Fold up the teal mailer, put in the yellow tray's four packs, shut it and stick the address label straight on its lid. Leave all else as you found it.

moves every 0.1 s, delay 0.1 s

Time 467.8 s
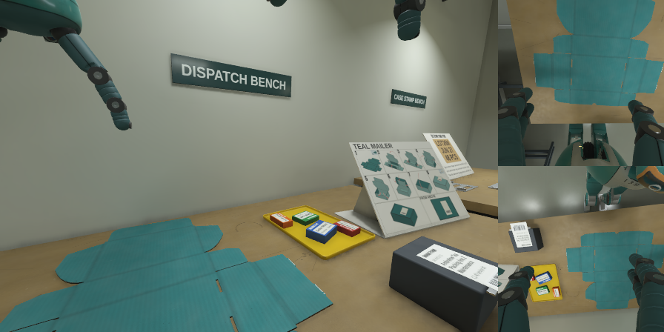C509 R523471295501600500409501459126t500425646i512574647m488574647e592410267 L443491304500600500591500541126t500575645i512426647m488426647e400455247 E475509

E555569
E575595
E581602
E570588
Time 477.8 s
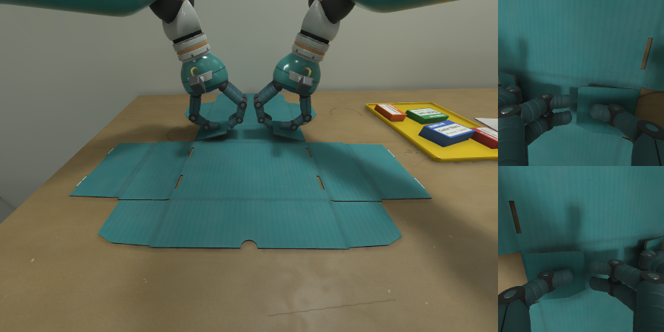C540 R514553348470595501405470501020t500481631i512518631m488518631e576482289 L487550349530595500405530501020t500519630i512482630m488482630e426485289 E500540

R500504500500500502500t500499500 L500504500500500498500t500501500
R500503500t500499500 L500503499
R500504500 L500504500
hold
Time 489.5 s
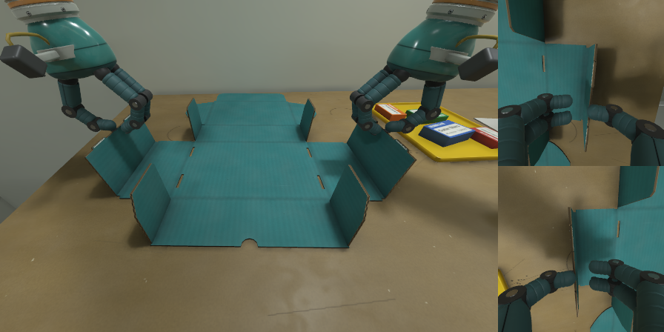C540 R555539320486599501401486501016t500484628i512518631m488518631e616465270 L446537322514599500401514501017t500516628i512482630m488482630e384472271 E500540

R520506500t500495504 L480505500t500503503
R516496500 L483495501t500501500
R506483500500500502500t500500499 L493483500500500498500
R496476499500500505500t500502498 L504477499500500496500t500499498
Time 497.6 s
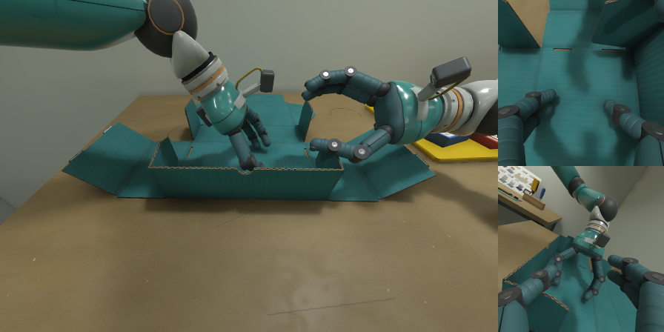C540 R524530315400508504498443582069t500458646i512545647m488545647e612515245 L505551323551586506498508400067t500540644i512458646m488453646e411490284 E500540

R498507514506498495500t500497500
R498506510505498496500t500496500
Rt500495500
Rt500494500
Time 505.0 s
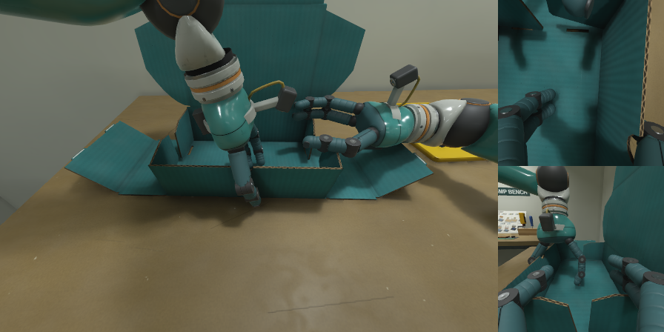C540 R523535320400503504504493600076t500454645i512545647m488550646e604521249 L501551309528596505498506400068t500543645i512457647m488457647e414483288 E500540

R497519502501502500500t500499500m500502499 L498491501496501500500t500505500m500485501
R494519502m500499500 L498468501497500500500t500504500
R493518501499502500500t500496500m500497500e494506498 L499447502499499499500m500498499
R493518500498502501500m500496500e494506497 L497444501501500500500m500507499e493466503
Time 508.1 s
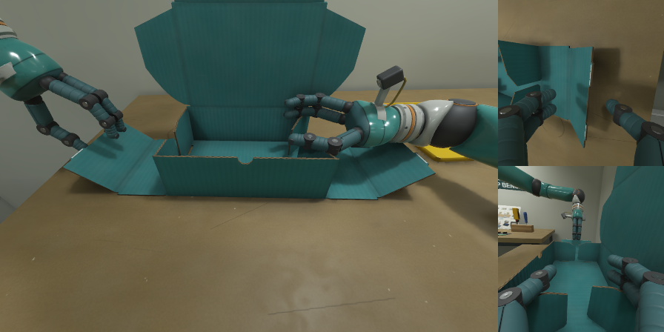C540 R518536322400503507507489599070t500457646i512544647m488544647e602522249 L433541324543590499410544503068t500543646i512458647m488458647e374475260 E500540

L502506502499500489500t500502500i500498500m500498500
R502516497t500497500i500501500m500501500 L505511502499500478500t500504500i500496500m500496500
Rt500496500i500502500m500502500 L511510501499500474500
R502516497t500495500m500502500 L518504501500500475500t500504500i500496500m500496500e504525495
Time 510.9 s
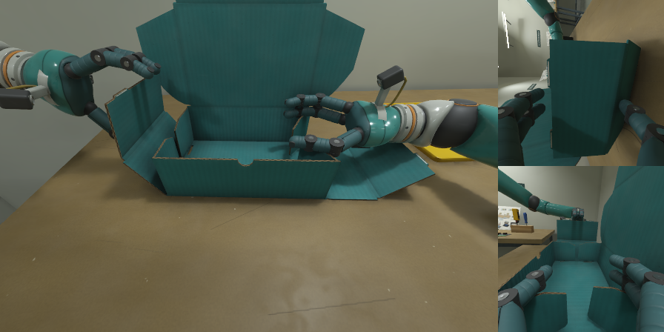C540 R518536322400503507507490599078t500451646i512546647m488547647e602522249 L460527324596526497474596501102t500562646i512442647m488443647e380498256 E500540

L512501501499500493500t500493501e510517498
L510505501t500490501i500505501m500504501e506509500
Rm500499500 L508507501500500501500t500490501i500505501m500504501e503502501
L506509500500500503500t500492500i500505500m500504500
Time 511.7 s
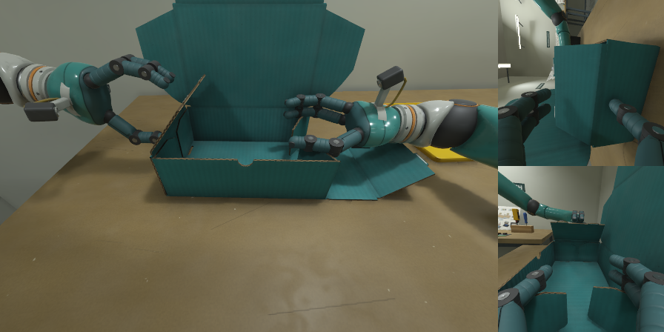C540 R518536322400503507507490599078t500452646i512546647m488546646e602522249 L465529324598521497479598501079t500548646i512452647m488451647e385505256 E500540

L502501501500500501500t500501499i500501499m500502499
L505501501500500509500t500501499i500501499m500501499
L508502501500500518500t500494499i500506499m500505499
L509503501501500523500t500483498i500515499m500514499
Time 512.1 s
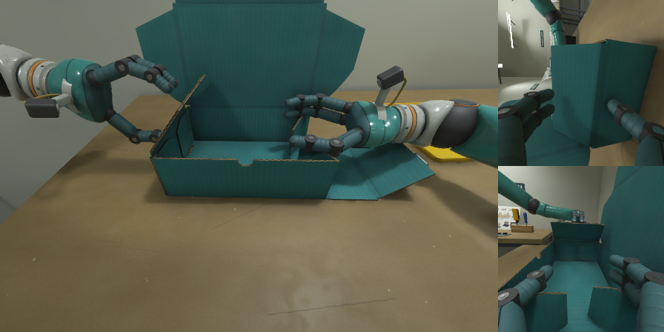C540 R518536322400503507507490599076t500453645i512546647m488546647e602522249 L467529323595530497470595501073t500546645i512456646m488456646e384503257 E500540

Rm500500501 L508505501501500524500t500478497i500518498m500518498
Rm500500501 L509505502500500526500t500479496i500516498m500516498
Rt500496500m500500501 L510505502500500528500t500504501i500495501m500496501
Rm500499500 L511505501501501530500t500510502i500489502m500490502e512463528
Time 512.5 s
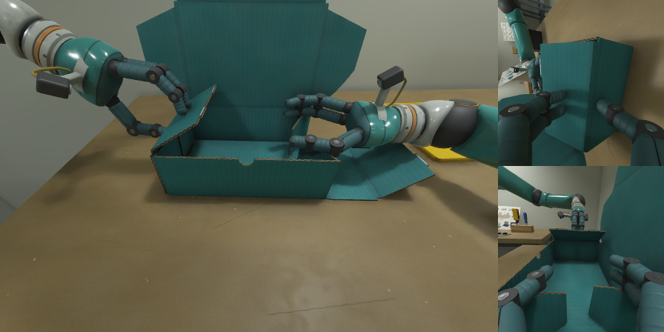C540 R519536322400503507507490599077t500453645i512546647m488548647e602522249 L469532323578563498437578502039t500529643i512473645m488473645e382490263 E500540

L512507501501501532500t500508502i500489502m500491502
Rm500498499 L509509501500500532500t500504502i500497501m500495501
L507509501500500531500t500497501i500504500m500502501
L505509501501500531500t500496499i500504499m500503499
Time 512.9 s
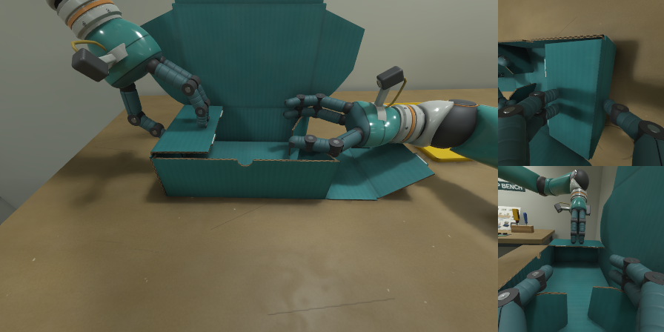C540 R518536322400503507507490599077t500452646i512546647m488546647e602522249 L472536323542591498409542503059t500539646i512463647m488463647e389476275 E500540

L504509502501500531500t500490498i500507499m500508499
Rt500497499 L503509502501500530500t500496498i500503499m500504499
L503508501501500529500t500498500i500501500
L502507501501500526500t500496500i500504500m500504500
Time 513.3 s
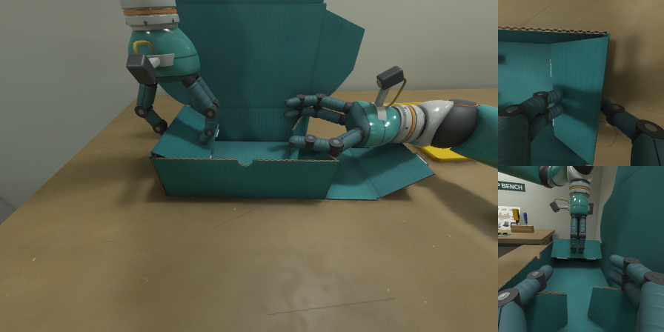C540 R518536322400503507507490599076t500453646i512546647m488546646e602522249 L472540323499600500400499503047t500532645i512468646m488468646e407470287 E500540

Rt500496499m500501500 L501507501500500520500m500504500e537495512
L499507501500500510500
L497507501500500501500t500496500i500504500m500504500
L496508501499500495500t500496500m500504500
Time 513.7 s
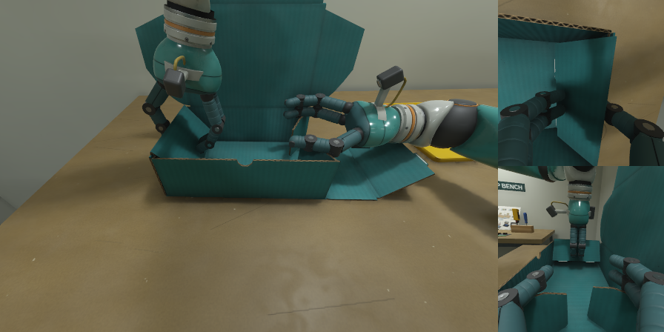C540 R518536322400503507507490599076t500453645i512546647m488546646e602522249 L472542323476597501403476503041t500530645i512471646m488471646e421468292 E500540

Rt500495500 L496508501499500493500t500496500i500504500m500504500
L497508501500500493500t500496499i500504500m500504500
Rt500502500i500496500m500496500 L497508501500500493500t500496499i500504500m500504500
Rt500512500i500491500m500491500 L497508501499500493500m500504500
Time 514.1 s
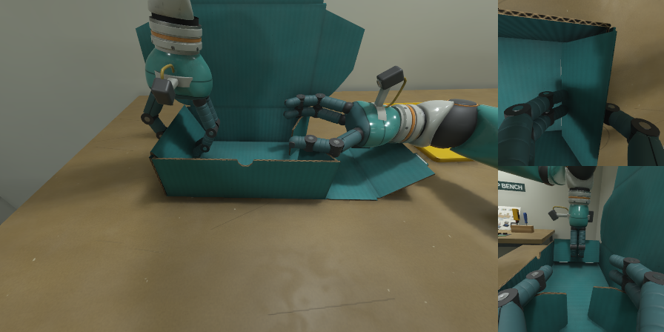C540 R518536322400503507507490599078t500452645i512546647m488547646e602522249 L471545323485599501401485503032t500525644i512475646m488475646e416470290 E500540

Rt500525497i500482499m500481499 L496507501499500493500t500497500i500503500m500503500
Rt500532492i500475496m500473496 L496507501500500494500m500503500
Rt500519495i500484497m500480497 L495507501500500495500t500498500i500503500
R499516497t500501500i500498500m500490500 L495508501499500496500
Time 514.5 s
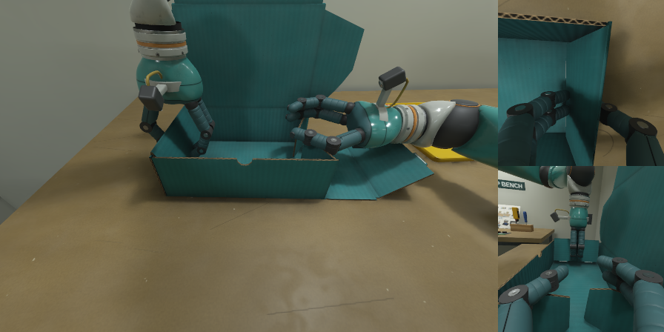C540 R519536322400503508507488599033t500480641i512526645m488535645e602522249 L470547323495600501400495503027t500521644i512477646m488478646e410472288 E500540

Rt500487504i500509502m500499501 L495507501499500496500i500502500
Rt500485504i500512502m500501501 L495506501500500494500t500499500m500503500
Rt500486503i500510501m500502501 L494505501500500492500t500498500i500503500
Rt500487502i500508501m500502501 L495505501499500491500t500498499i500504499m500504499
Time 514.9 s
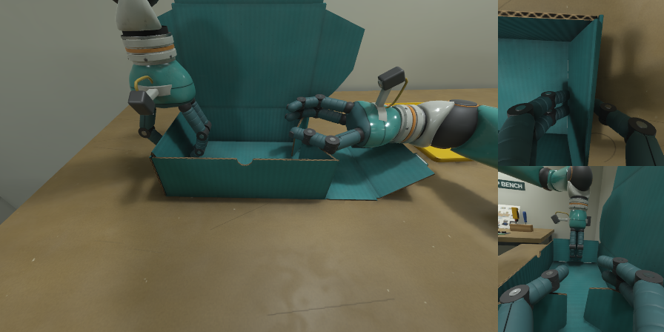C540 R519536322400503507507488599044t500473644i512532646m488537646e602522249 L469548323504600501400504504026t500520644i512477646m488477646e405474286 E500540

Rt500489501 L496505501499500492500t500497499i500505499m500505499
Rt500490500i500504500m500500501 L496505501t500497499m500506499
Rt500492500i500503500m500499500 L497504501500499499500t500495499i500508499m500508499
Rm500499500 Lt500495499i500508498m500509498
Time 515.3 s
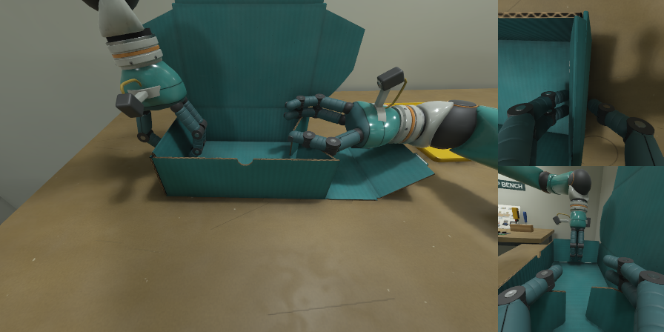C540 R519536322400503507507488599058t500465645i512539647m488542647e602522249 L468549323514599500401514504022t500517643i512478646m488478646e400475283 E500540

Ri500502500 Lt500495499i500509498m500510498
Rt500494500m500499500 Lt500494498i500510498m500510498
Lt500493498m500511498
Rt500494500 Lt500492497i500510497m500511497
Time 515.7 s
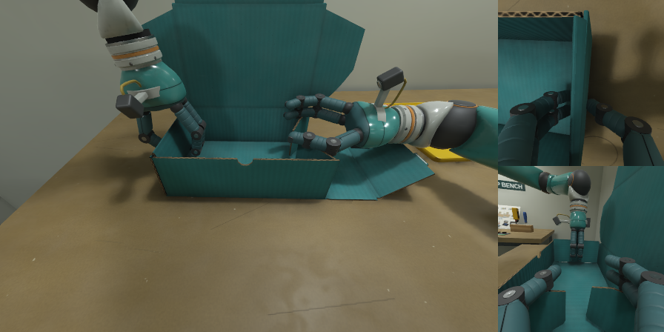C540 R518536322400503507507489599061t500464645i512541647m488543647e602522249 L468549323514599500401514503016t500514643i512481646m488481646e400476283 E500540

Lt500491497i500511497m500512497
R502512497 Lt500490496i500511496m500512496
R502501499498500500500 Lt500490496i500512496m500513496
R501489501499501500500t500496500m500498500 Lt500489496i500512496m500513496
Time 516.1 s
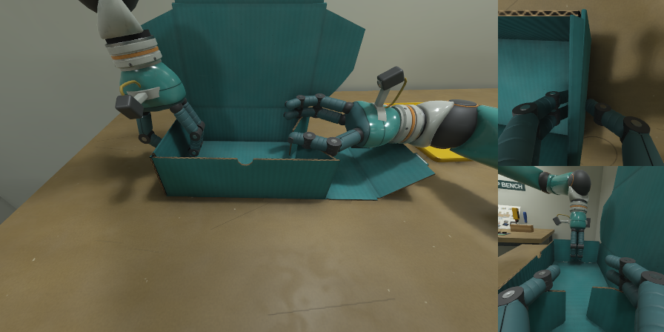C540 R518536322400504507507489599063t500462645i512541646m488543647e602522249 L468549323514599500401514503012t500512642i512483645m488483646e400476283 E500540

R498478502500500501500i500499500 Li500512496
R490474501501499499500 Lt500488495i500512496m500513495
R477478499501498493500m500499500 Lt500486494i500513496m500514495
R463483497500497489500e501480523
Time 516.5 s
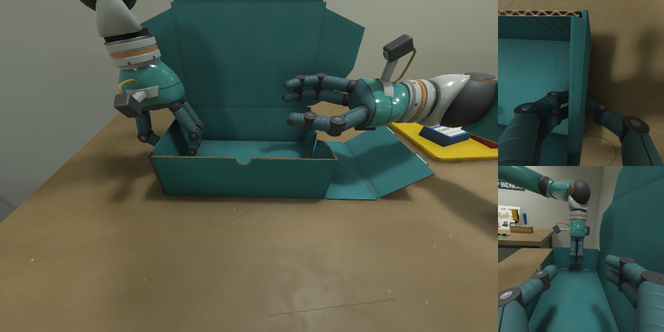C540 R516527322400506507506488599065t500459645i512540647m488541647e605519249 L468549324514599500401514503010t500512643i512485646m488485646e400475282 E500540

R452492498500497489500e492481529 Lt500484493i500514495m500516494
R443501500499499490500t500494500i500506500m500505500 Lt500484492i500515494
R433506501499500491500t500492500i500508500m500507500 Lt500483492i500516494m500517493
R434510501499500492500 Lt500482491i500516493m500518493
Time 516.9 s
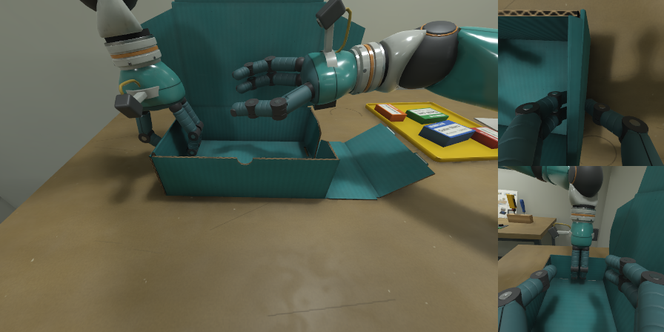C540 R494524322403522504501488599070t500456645i512543647m488543647e601512261 L468549324514599500401513503008t500511643i512486646m488486646e400475282 E500540

R445513501
R460514501 Lt500481490i500517492m500518492
R473514501 Lt500481490i500518492m500519491
R483511500
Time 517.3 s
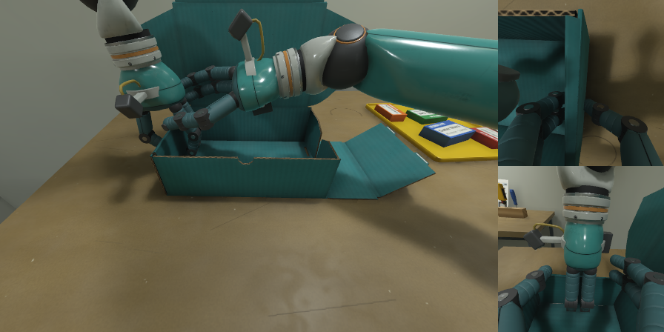C540 R472529322404527503500488599079t500451645i512548647m488547647e586511271 L468549323514599500401514503006t500510642i512486646m488487646e400475282 E500540

R492507500 Lt500480490i500519492m500520491
Lt500479488i500520491m500521490
R500502500
Re502497502
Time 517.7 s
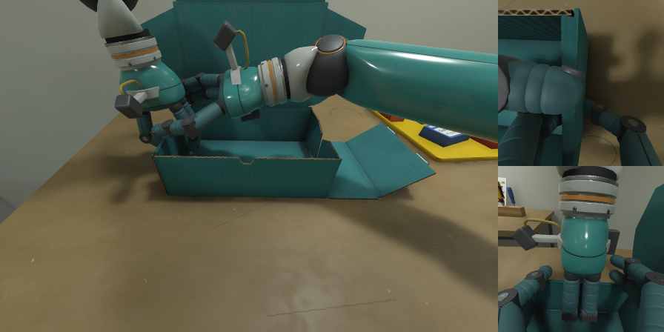C540 R469531322404527504500488599079t500451645i512548647m488547647e582513272 L468549323514599500401514503004t500509642i512488646m488488646e400475282 E500540

Lt500480489i500520491m500521490
hold
R501502500500500499500 Lt500483491i500517492m500518491
R504505500 L500502501t500488495i500513495m500514494
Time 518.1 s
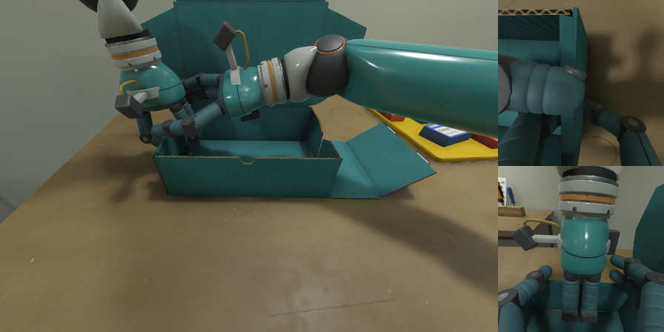C540 R469531322404527504500488599079t500451645i512548647m488547647e582512272 L468549323514599500401514503003t500508642i512488646m488488645e400475282 E500540

R505508500 L501502501t500491497i500510496m500511496
R504511500500500500500 L501502500t500493498i500508497m500509497
R502511500 Lt500495498i500507497m500508497
R501513500 Lt500496498i500506497m500507497
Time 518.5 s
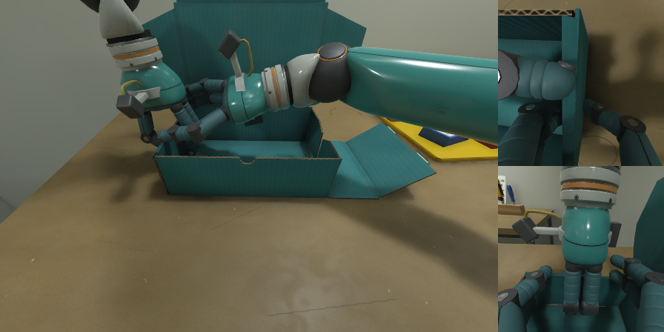C540 R470533322404527504500488599079t500451645i512548647m488547647e583513271 L468549324514599500401514503004t500509643i512488646m488488646e400476283 E500540

R502517500 Lt500496499i500505498
R503521499 Lt500497499i500504498m500506497
R503524499 Lm500505498
hold
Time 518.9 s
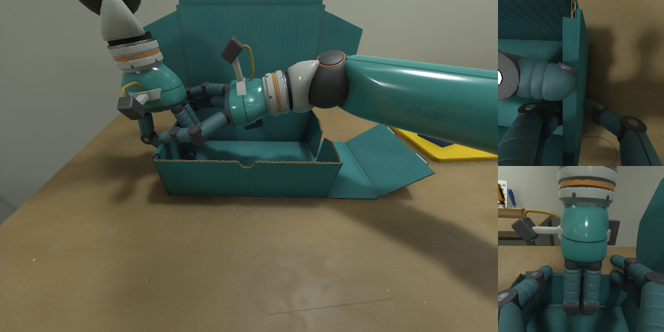C540 R470534323403525503501490600079t500452645i512548647m488548647e582515271 L468550324514599500401513503005t500510643i512488646m488488646e400476283 E500540

R502523500 Li500504499
Rt500498501
Li500503499
hold
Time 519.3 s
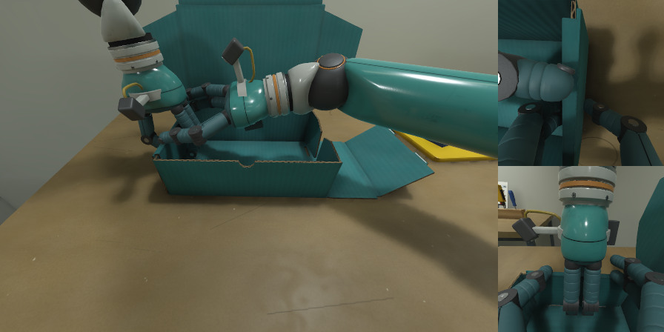C540 R470534323403524503501490600079t500452645i512548647m488549646e581515270 L468550324514599500401513503005t500510643i512488646m488488646e400476283 E500540

hold
R502523500
R503523500t500497500
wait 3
R502515500m500499500
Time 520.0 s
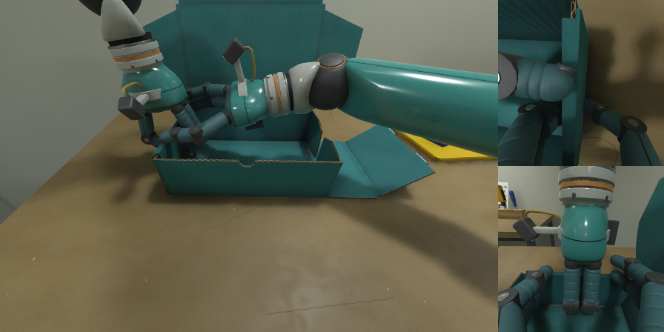C540 R471534323403524503500490600079t500452646i512548647m488548646e581515270 L468550324514599500401514503005t500510643i512488646m488488646e400476283 E500540

R501507500t500497500
R501502500
R501499500m500499501
R501503499t500497500
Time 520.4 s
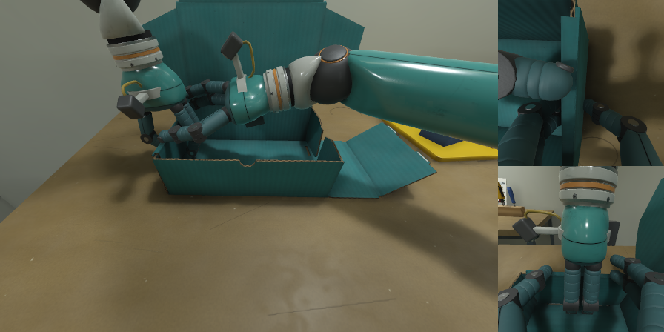C540 R471533322404527503501489599080t500451646i512548647m488548646e583514271 L468549324514599500401514503005t500510643i512488646m488488646e400476283 E500540

R501509499
R501514499
R502519499m500500499
R503522499
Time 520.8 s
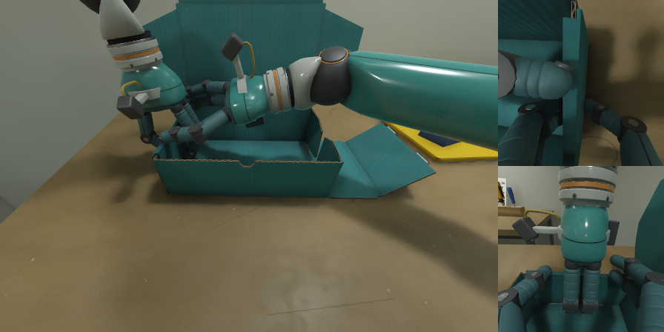C540 R471533323404526504501489599080t500450646i512548647m488547647e582514271 L468549324514599500401514503005t500511643i512488646m488488646e400476283 E500540

R503525499t500498500m500501499
hold
Rt500498500
hold
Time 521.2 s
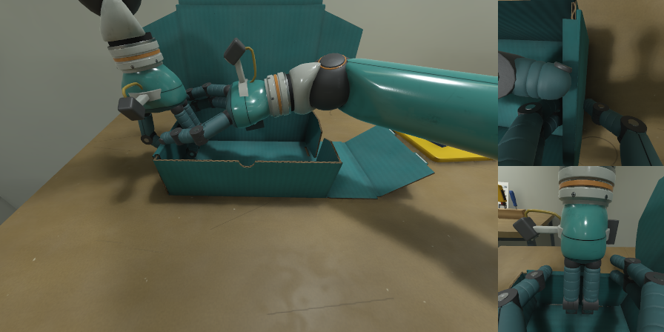C540 R471534323403524503500490600080t500451645i512548647m488548646e581516270 L468550324514599500401514503005t500511643i512488646m488488646e400476283 E500540

Rm500500501
R503524500
Rm500499501
R503523500503500495500
R501516500
R498508500
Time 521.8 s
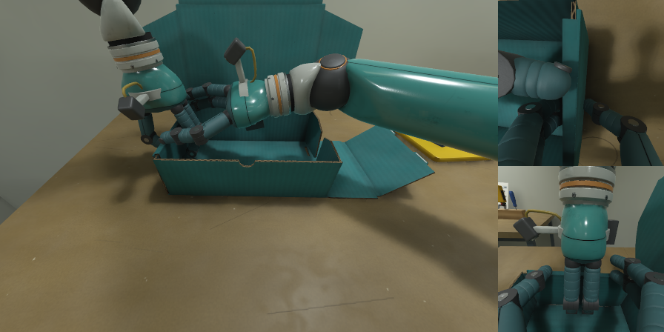C540 R471534323403524503501490600080t500451645i512548647m488548646e581516270 L468550324514599500401514503005t500511643i512488646m488488646e400476283 E500540

R497502500
R497499500
R497503499
R498508499
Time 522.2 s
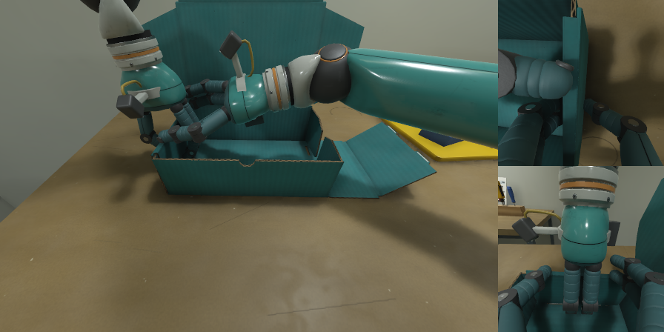C540 R470533323404528503500489599080t500450645i512548647m488548647e582514271 L468549324514599500401514503005t500511643i512488646m488488646e400476283 E500540

R500514499e497503497
R501519499
R502522499t500499500
R502526499
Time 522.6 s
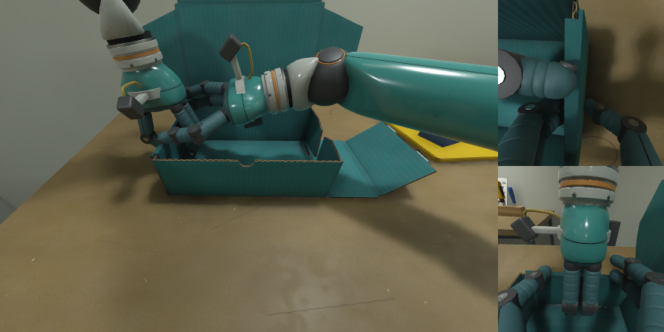C540 R470534323404526503500489599081t500450645i512548647m488548647e581514271 L468550324513599500401513503006t500511643i512488646m488488646e400476283 E500540

R502526499
hold
Rm500499500
hold
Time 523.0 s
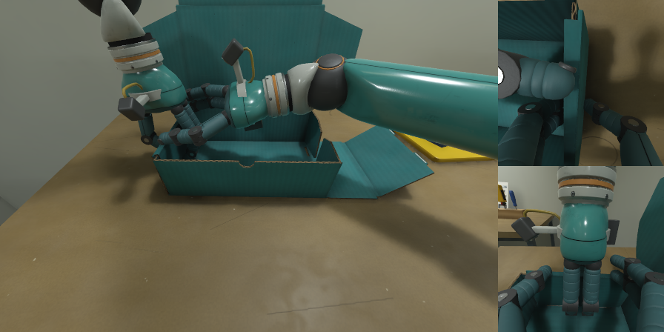C540 R470534323403524503500490600080t500451645i512548647m488549647e581515270 L468550324514599500401514503005t500511643i512488646m488488646e400476283 E500540

hold
R503513500t500496501i500502500m500501500 L501500501500500502500t500498499i500502499m500502499
R506501500 L501500502500500505500t500501500i500500501m500501500
R510489500 L502499501500500507500t500502500i500498500m500498500
